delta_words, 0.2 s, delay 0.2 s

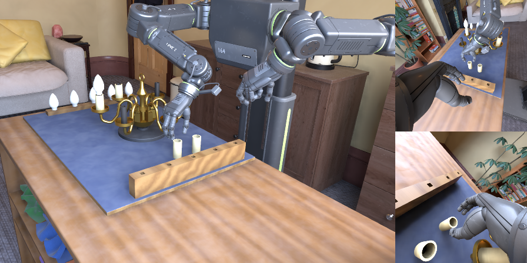R -40 428 964, 0 100 0, -68 0 -73, 42, tips 13 12 104, 20 67 105, 5 67 105, -8 34 56, -18 33 50. L 160 272 847, 17 90 40, 99 -14 -9, 37, tips 12 -14 105, 20 -64 106, 5 -64 106, -9 -34 55, -18 -33 50. Base. Camera 521, 2 40 92, 100 -4 0

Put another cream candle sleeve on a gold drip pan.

R down 22 tipaway 0 close 6t500504500i500496500m500496500r500500500l500500500 L right 0 tipaway 0t500500500r500500499l500500500 B500500500
